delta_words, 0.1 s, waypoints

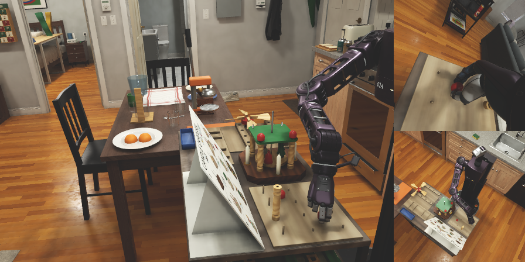R 319 582 700, 6 98 16, -34 17 -92, 18, tips 13 23 104, 19 52 105, 6 55 105, -8 36 47, -18 35 43. Base. Camera 617, -2 40 91, 100 5 0

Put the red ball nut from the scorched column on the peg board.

R down 7 tipaway 0 close 15t500506499i500496499m500497499r500500500l500500500 B500499500
